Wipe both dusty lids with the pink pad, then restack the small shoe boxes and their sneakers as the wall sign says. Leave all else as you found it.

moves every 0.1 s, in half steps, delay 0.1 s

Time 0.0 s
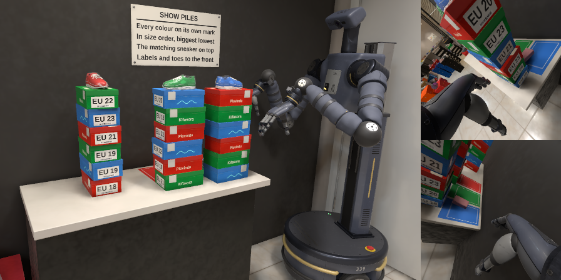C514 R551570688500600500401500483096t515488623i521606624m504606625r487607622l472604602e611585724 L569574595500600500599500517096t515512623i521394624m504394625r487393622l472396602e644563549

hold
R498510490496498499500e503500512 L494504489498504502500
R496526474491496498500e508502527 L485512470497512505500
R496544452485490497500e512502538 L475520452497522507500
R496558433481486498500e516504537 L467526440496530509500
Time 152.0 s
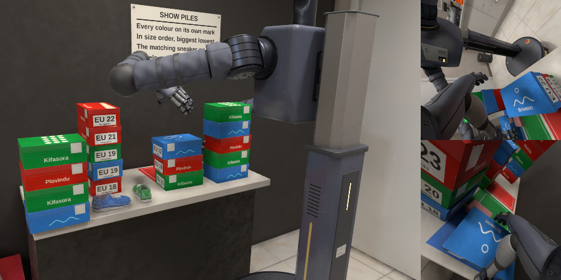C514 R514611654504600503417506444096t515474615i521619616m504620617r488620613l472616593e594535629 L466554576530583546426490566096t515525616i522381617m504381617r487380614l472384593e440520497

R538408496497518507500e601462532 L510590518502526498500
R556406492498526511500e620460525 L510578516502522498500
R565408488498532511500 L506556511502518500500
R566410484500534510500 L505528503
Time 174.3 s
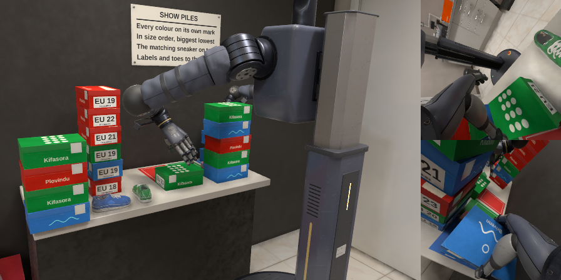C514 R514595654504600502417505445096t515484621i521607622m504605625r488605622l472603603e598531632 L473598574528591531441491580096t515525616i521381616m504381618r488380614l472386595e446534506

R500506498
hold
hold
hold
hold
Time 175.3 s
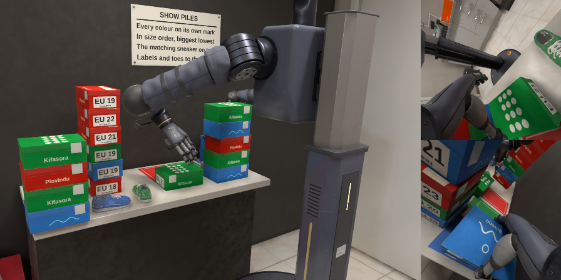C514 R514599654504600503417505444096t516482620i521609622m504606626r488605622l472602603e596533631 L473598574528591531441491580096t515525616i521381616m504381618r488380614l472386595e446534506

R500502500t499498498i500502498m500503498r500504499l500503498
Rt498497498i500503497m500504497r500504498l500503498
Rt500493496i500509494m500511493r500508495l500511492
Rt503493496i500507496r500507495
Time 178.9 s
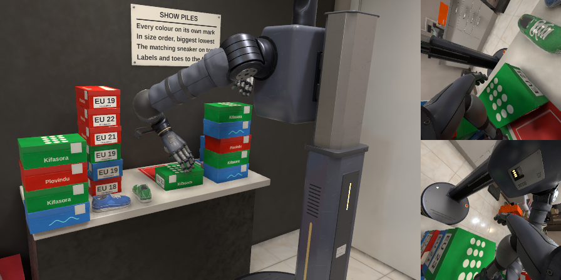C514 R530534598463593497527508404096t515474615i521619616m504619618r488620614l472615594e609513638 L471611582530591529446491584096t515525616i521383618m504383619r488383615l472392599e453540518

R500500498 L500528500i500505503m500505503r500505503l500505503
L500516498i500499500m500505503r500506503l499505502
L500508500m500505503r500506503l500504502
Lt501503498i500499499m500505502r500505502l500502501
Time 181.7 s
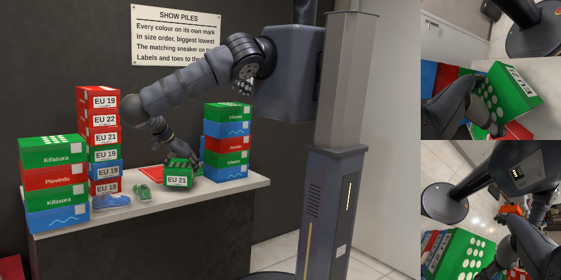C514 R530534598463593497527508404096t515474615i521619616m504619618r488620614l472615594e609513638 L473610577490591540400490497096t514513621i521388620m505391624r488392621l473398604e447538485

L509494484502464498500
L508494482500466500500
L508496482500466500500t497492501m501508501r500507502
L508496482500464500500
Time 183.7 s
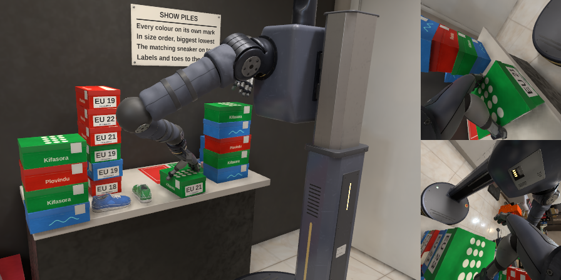C514 R530534598463593497527508404096t515474615i521619616m504619618r488620614l472615594e609513638 L476616566468591527422490438096t515517620i521385619m505389623r488390620l473396602e450539470

Lt499506497i500494495m500492494r500491495l500492494
Lt502507496i500495497m499493495r500492495
Lt499505497i500499500r500494496l500493494
R500496502 L500496500l499494495
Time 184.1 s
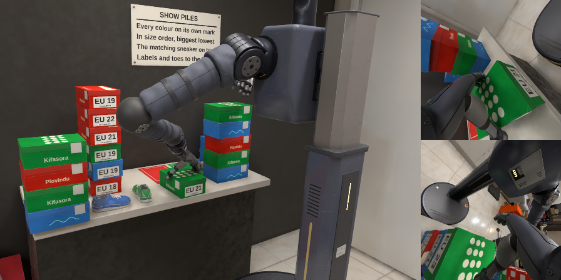C514 R530534598463593497527508404096t515474615i521619616m504619618r488620614l472615594e609513638 L476616566468591527422491438096t516524616i521380615m505382618r488381615l473388597e450539470

R503480503 L500476500l499496497
R503460505 L498454500
R504438509500498500500 L496450501500496498500
R505424513500494500500 L493456504500492498500
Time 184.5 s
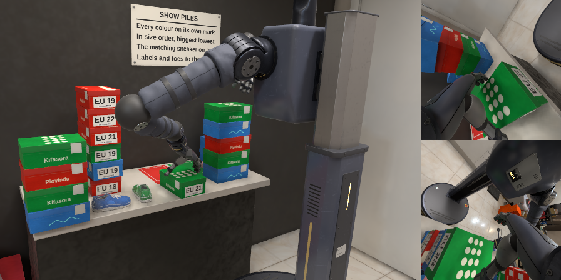C514 R531528599463593497527508404096t515474615i521619616m504619618r488620614l472615594e608509638 L475609566468591527422491438096t515525615i521381616m504381617r488380614l472383593e449536469

R504434511500494500500 L483470508500486498500
R504454507500496500500 L478476513499478496500
R503476503 L482454520500472498500
R502492502 L489426525500466500500
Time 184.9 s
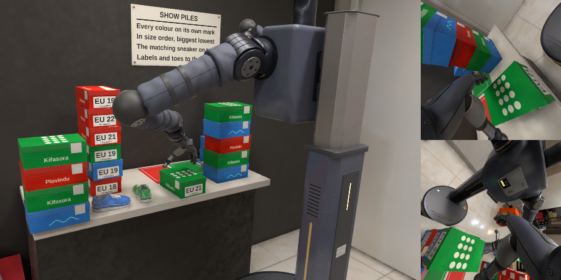C514 R532515601463593496531508405096t515474615i521619616m504619618r488620614l472615594e606504639 L471600569466592521433492426096t515525615i521381616m504381617r488380614l472384593e448535469

L500410527500464498500e491496522
Re504494501 L508408527500464498500
L513426522499472496500
L513450514501480496500
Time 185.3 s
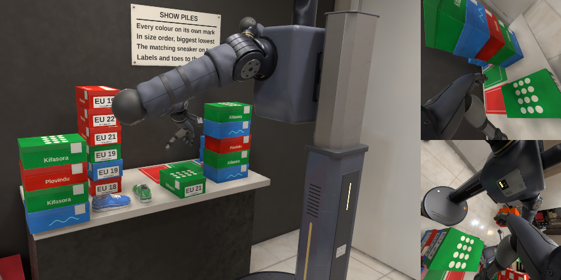C514 R532515602463593496531508405096t515474615i521619616m504619618r488620614l472615594e606503639 L472581574464592512454493411096t515525615i521381616m504381617r488380614l472384593e447536475

L508476507502490498500
L504494501
hold
hold
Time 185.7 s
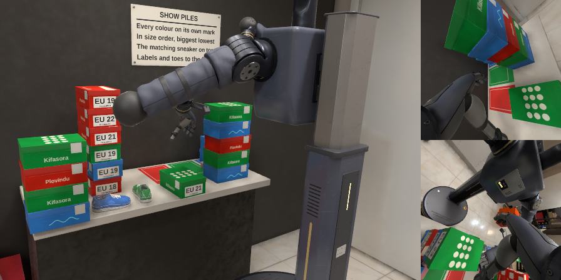C514 R532515601463593496531508405096t515474615i521619616m504619618r488620614l472615594e606503639 L473578575464593511458494409096t515525615i521381616m504381617r488380614l472384593e447536477

L500502500
R500508500e498510500 L500510500e500510500
R500524500e498526500 L500524500e500526500
R500540500e500538500 L500540500e500540500
R500550500e502546500 L500550500e502546500
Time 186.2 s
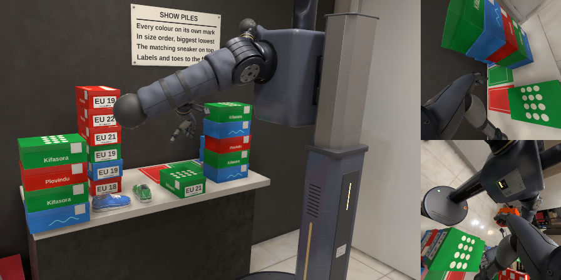C514 R532519601463593496531508405096t515474615i521619616m504619618r488620614l472615594e606508639 L473582575464593511458494409096t515525615i521381616m504381617r488380614l472384593e447541476

R500552500e502548500 L500552500e502546500
R500546500e500544500 L500546500e500544500
R500542500e500544500 L500544500e500544500
R500536500e498540500 L500536500e500542500
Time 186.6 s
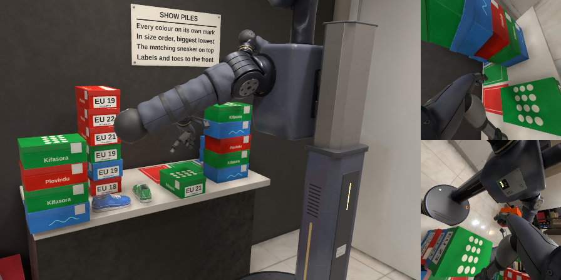C514 R532531601463593496531508405096t515474615i521619616m504619618r488620614l472615594e606518639 L473595575464593511458494409096t515525615i521381616m504381617r488380614l472384593e447552476

R500524500e496530501 L500524500e498534502
Le498516502
hold
hold
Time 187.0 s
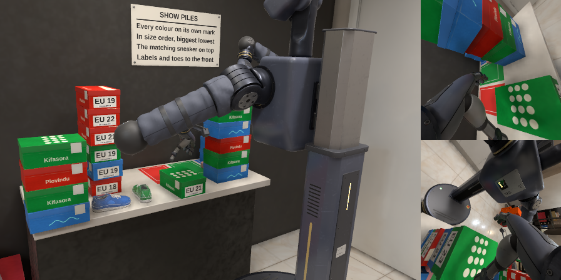C514 R532534602463593496531508405096t515474615i521619616m504619618r488620614l472615594e606522639 L473597575464593511458494409096t515525615i521381616m504381617r488380614l472384593e447556477

hold
hold
R520512506 L501478506500492498500
R540526514500502502500 L501452514499482494500
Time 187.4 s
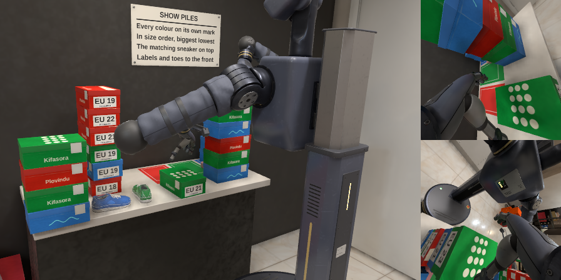C514 R533535602463593496531508405096t515474615i521619616m504619618r488620614l472615594e608523639 L473596575465593510460494408096t515525615i521381616m504381617r488380614l472384593e446556478

R560542522499504504500 L503424524498474492500
R573556525 L506408529498468490500
R575566525498502502500e597530483 L511400534499466488500
R571570524500504502500 L516402535499466486500
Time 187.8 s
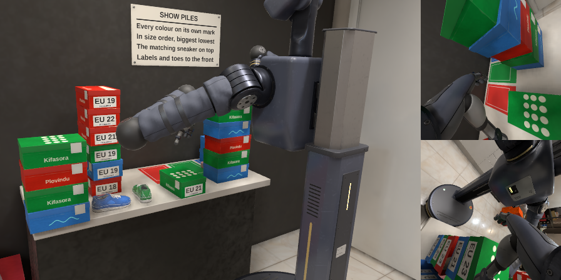C514 R548547607460592496528508404096t515474615i521619616m504619618r488620614l472615594e627530637 L475577581471596501482496402096t515525615i521381616m504381617r488380614l472384593e445555492

R568570522 L521404539497468486500
R564568521 L528408543497468486500
R551556520500502500500 L538414545499468484500e507450607
R535538513 L548418545501468484500e504420593
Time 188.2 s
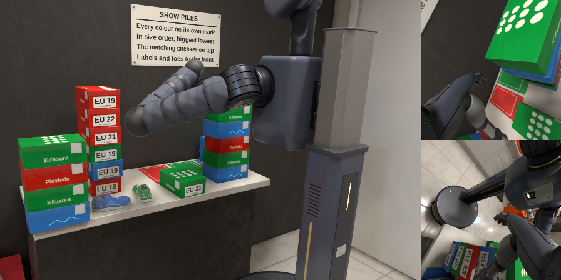C514 R562562612460591497526509404096t515474615i521619616m504619618r488620614l472615594e645535630 L482556591483598494506495400096t515525615i521381616m504381617r488380614l472384593e446548516

R518518506 L559426545501468484500e505406583
L568438543501468484500e517404578
L580452540501468487500e526406574
L589464534504468489500e534408571
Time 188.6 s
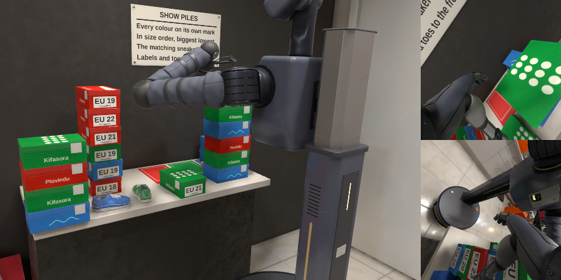C514 R564564613460592498526509404096t515474615i521619616m504619618r488620614l472615594e648535629 L497542600496600492530493405096t515525615i521381616m504381617r488380614l472384593e450527535

L593478525504468491500e542410561
L592490517505470493500e549416555
L574496511505476495500e546434543
L552500503503482497500e537450529
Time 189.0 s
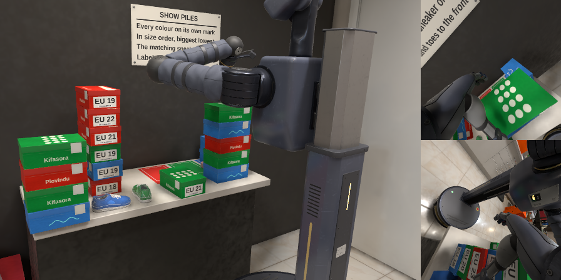C514 R564564613460592498526509404096t515474615i521619616m504619618r488620614l472615594e648535629 L517539604502600495550494413096t515525615i521381616m504381617r488380614l472384593e459509547

L527502500502490500500e519474514
hold
hold
hold
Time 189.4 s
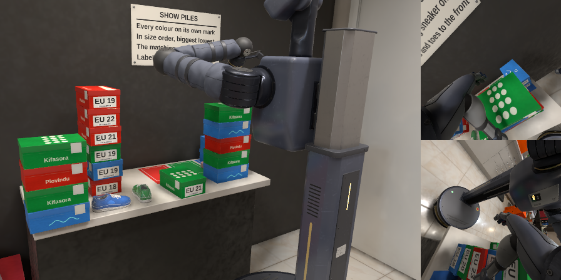C514 R564564613460592498526509404096t515474615i521619616m504619618r488620614l472615594e648535629 L520539605502600496554495416096t515525615i521381616m504381617r488380614l472384593e462505549

L502522498e497496497
L502544498t500498502i500503503m500504503r500506503l500504504e494494493
L500546498500498500500t500495503i500504503m500505503r500506504l500505504e495506497
L500538500i500506504m500505504r500506504l500505504e496516501
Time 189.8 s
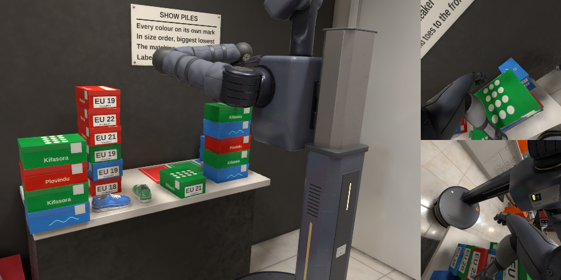C514 R564564613460592498526509404096t515474615i521619616m504619618r488620614l472615594e648535629 L521548604503600496554495416096t515522617i521384619m504385620r488385617l472388597e461505548

L500526500i500507504m500505503r500505503l500505503e498516502
L500516500t500498501i500506503m500505503r500506503l500505504e498508500
L500510500t500498501i500501500m500505503r500506503l500505504
Lt500499501m500505503r500505502l500505503
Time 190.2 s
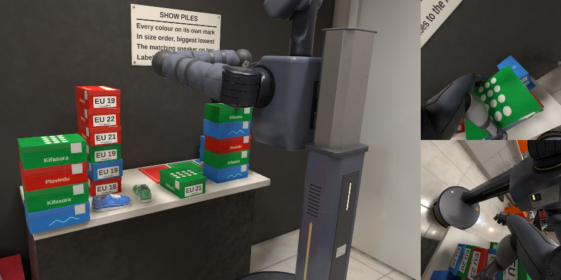C514 R564564613460592498526509404096t515474615i521619616m504619618r488620614l472615594e648535629 L520551605503600496554495416096t515520619i521388621m504390624r488392621l472394601e461507548

Lt500502499m500505502r500504501l500505503
Lm500505501r500499500l500501500
Lt500497501m500501500r500502501l500498499
Lt500489504i500503501m500502500r500503501
L500498498t500483505i500506502m500504500r500502501
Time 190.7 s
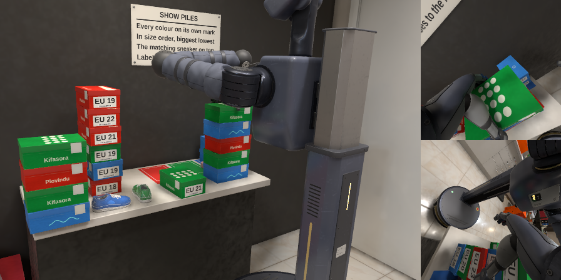C514 R564564613460592498526509404096t515474615i521619616m504619618r488620614l472615594e648535629 L520551605503600496554495416096t515520619i521388620m504393625r488393621l472393601e461507548

L498490500500502500500t500482505i500508503m500508501r500504501l500502501
L493480504500504500500t499486504i500508503m500510502l500503502
L473466510500512500500t498487503r500507502l500502501
L452458514500522500500t497487503r500505501
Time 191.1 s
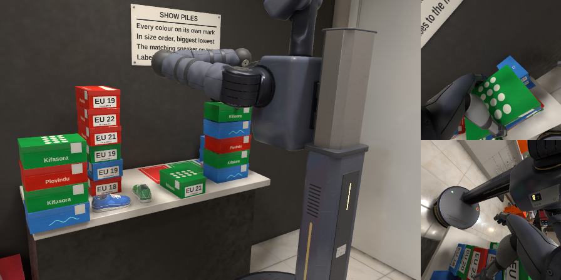C514 R564564613460592497526509404096t515474615i521619616m504619618r488620614l472615594e648535629 L519548605503600495552494414096t516515621i521390621m504393625r488393621l472394601e459506546

L433460521502528500500r500506501
L421466523502534500500t496487502l500501501
L420472525500536500500
L420478525500536500500
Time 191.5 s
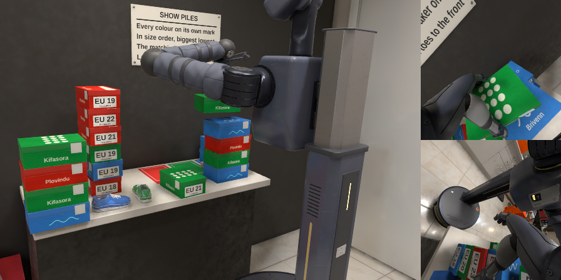C514 R564564613460592498526509404096t515474615i521619616m504619618r488620614l472615594e648535629 L502540611502600495527495404096t517514622i521390621m504393625r487393621l472395602e450508534

L419482524500538500500t494488502m501510501r501507502l500501500
L417488522500538500500
L414500518502536500500l501500500
L416514518502536502500l500498499e486520474
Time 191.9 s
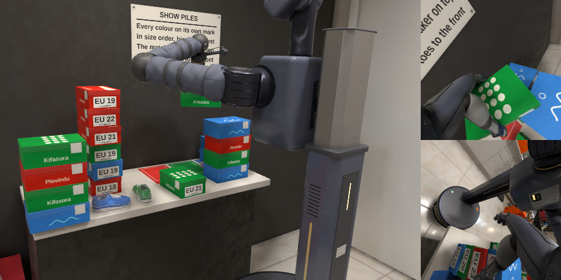C514 R564564613460592498526509404096t515474615i521619616m504619618r488620614l472615594e648535629 L485537615501600494502494400096t515514621i521390621m504393625r487393621l472395601e445513527

Re500498500 L428538516500536502500
L444556514500536502500t496489502r501507502l500502501
L465576516500536500500
L483590516500536500500
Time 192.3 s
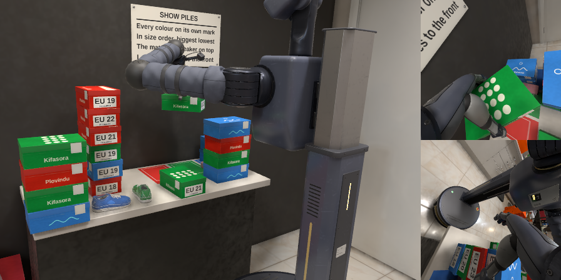C514 R564564613460592498526509404096t515474615i521619616m504619618r488620614l472615594e648534629 L471547619499600495475495403096t515515621i521390621m504393625r488393622l472395602e444520524

L500594518502538502500t496489502i500507502l499502501
L510594520502538502500
L515592521500536500500
L519594521500536500500l500499500
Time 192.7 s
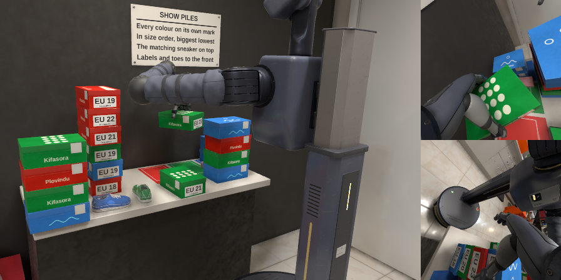C514 R564564613460592498526509404096t515474615i521619616m504619618r488620614l472615594e648534629 L471571624498600495446495416096t515515621i521392621m504393625r488394622l472396602e447532529

L521596522500538500500
L523596522500538502500
L525596521500536502500l500501501e541542540
L523594520502532500500e542536542
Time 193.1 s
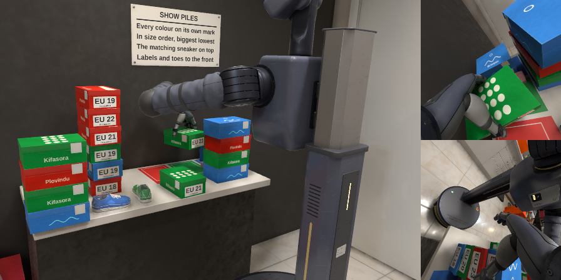C514 R564564613460592498526509404096t515474615i521619616m504619618r488620614l472615594e648535629 L475591628496600496426494433096t515515621i521392621m504393625r488394622l472395602e456543539

L517576515502524500500
L512552508500514502500l499500500
L505526503500506502500
hold
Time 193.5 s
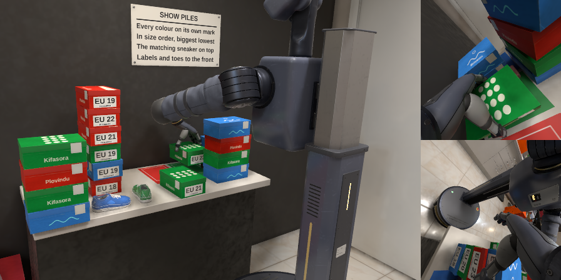C514 R564564613460592498526509404096t515474615i521619616m504619618r488620614l472615594e648535629 L479606631496600497417495445096t515515621i521392621m504393625r488394622l472395602e462548544

hold
hold
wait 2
L500496500
hold
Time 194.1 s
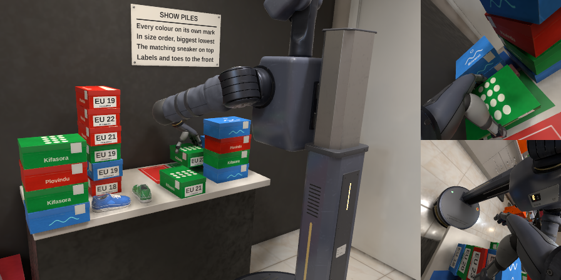C514 R564564613460592498526509404096t515474615i521619616m504619618r488620614l472615594e648535629 L478606631495600497417495445096t515515621i521392621m504393625r488393622l472394601e462548544

hold
hold
L500522498500502500500t497489502i501506502m500510501l501501500
L498544498t498492502i501504502m500508502r500505501
L498542498t499497501i500501501m500503501r500502501l500500501
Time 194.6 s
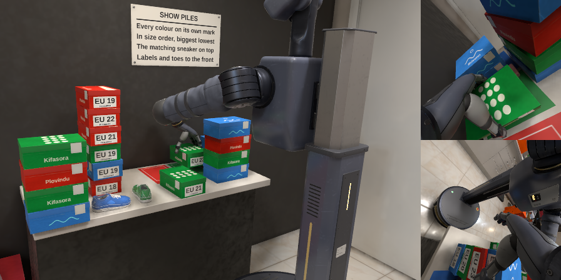C514 R564564613460592498526509404096t515474615i521619616m504619618r488620614l472615594e648535629 L478610631495600497416494446096t515515621i521391621m504393625r488393622l472395601e464550545

L500526500t500501500i499500500m500499500r500499500
L500514500t500502499i499499499m500498499r500498499l499498499
L500506500t499503498i500498498m500497498r500497498l500496497
Lt499504497i500496497m500496497r500497498
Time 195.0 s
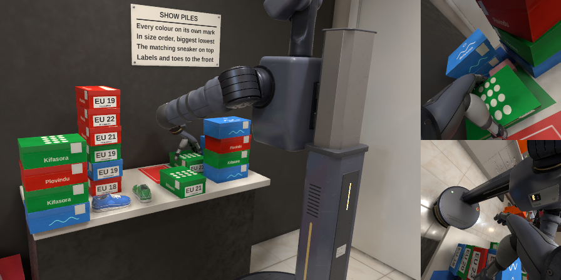C514 R564564613460592498526509404096t515474615i521619616m504619618r488620614l472615594e648535629 L478615631495600497416495446096t515519620i521389620m504390624r488391621l472393601e465552545

Lt500507495i500490493m500490493r500490493l500492493
Lt499505497i500492496r500493495
Lt498503498i500497499r500493495
L500496498t500501499l499495496
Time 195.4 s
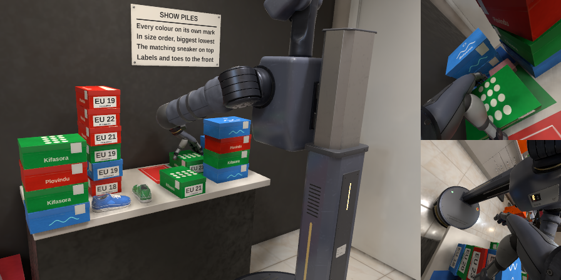C514 R564564613460592498526509404096t515474615i521619616m504619618r488620614l472615594e648535629 L478615631495600497416495446096t514525616i521380615m504381618r488383615l473388597e465552545

L500474498l499497497
L497450495500498500500l499496497
L484440483503494503500e459472470
L467442470504490507500
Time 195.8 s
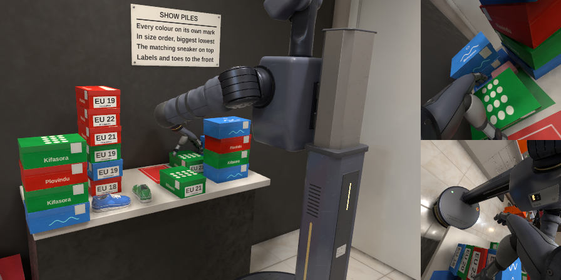C514 R564564613460592497526509404096t515474615i521619616m504619618r488620614l472615594e648535629 L477608630495600497417494445096t515526615i521381616m504381618r488381614l472384593e460548541

R500500498 L445456453504484511500
L430468439508480517500
L424466441508478519500
L426458448506478519500e458468427
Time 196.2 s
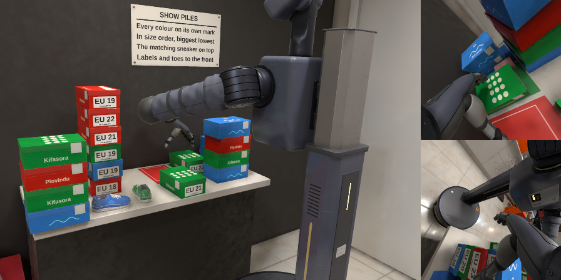C514 R564564613460592497526509404096t515474615i521619616m504619618r488620614l472615594e648535629 L464599619484599501426489434096t515526615i521381616m504380617r488380614l471383593e447543524

L438466458503482514500e470470447
L454480469500490508500
L476492483499496504500
L493498495500498502500
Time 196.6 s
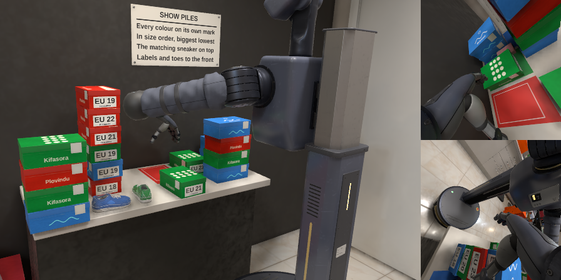C514 R564564613460592498526509404096t515474615i521619616m504619618r488620614l472615594e648535629 L451592611474597501435484426096t515526615i521381616m504380617r488380614l471383593e443539515

L500500500
hold
hold
hold
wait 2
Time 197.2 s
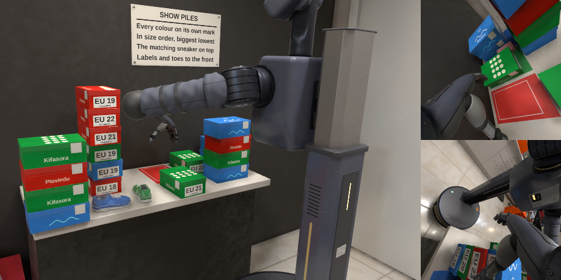C514 R564564613460592498526509404096t515474615i521619616m504619618r488620614l472615594e648535629 L451592611474597501436484425096t515526615i521381616m504380617r488380614l471383593e443539515

hold
R500496500 L500496500
R500484500e500480500 L500484500e500484502
R500466500e500462500 L500468500e500464502
R500454500e500454500 L502454500e500454500
R502448498e498454502 L502448500e500452500
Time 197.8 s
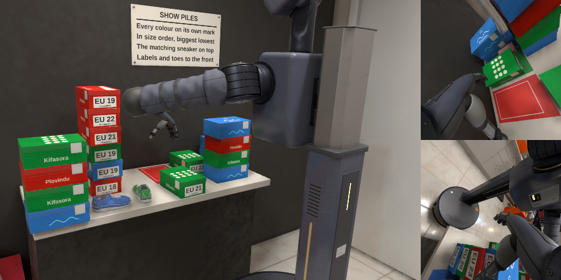C514 R564558613460592498526509404096t515474615i521619616m504619618r488620614l472615594e648528629 L451587611474597501436483425096t515526615i521381616m504380617r488380614l471383593e443532515

R500450498e498456502 L500450500e498454500
R500460500e498462500 L500460500e500462500
R500460500e500462500 L500460500e500462500
R500462500e500462500 L500462500e500462500
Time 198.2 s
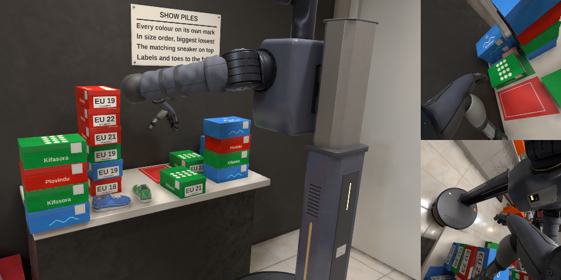C514 R564547613460592498526509404096t515474615i521619616m504619618r488620614l472615594e648519630 L451575611474597501436484425096t515526615i521381616m504380617r488380614l471383593e443523515

R500474500e502464500 L500472498e502466500
R500490500e502478498 Le502484498
hold
R500500500
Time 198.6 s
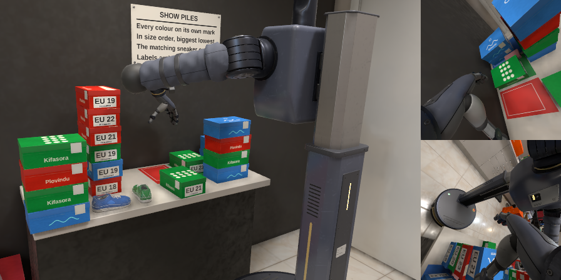C514 R564544612460592498526509404096t515474615i521619616m504619618r488620614l472615594e648514629 L451572610474597501436484425096t515526615i521381616m504380617r488380614l471383593e443519515

hold
hold
L494476491500502500500
L486452483500504500500
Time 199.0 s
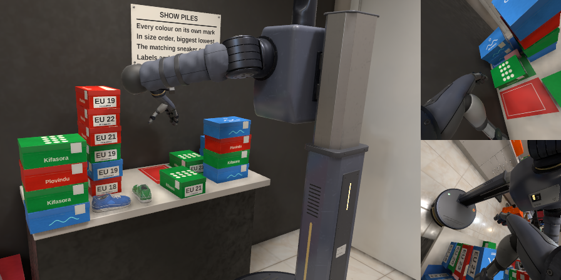C514 R564543613460592498526509404096t515474615i521619616m504619618r488620614l472615594e648514629 L451572610474597501435483426096t515526615i521381616m504380617r488380614l471383593e443518515

L476430472500506500500
L468416464500506500500
L463410459502506500500e485456466
L458412456502508502500
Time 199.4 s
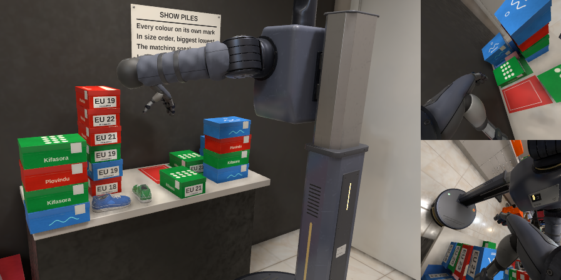C514 R564543613460592498526509404096t515474615i521619616m504619618r488620614l472615594e648514629 L444553603474597503432484429096t515526615i521381616m504380617r488380613l471383593e439510508

L453414453502508502500
L451420451502506502500
L444428449505506503500
L437434446507506503500
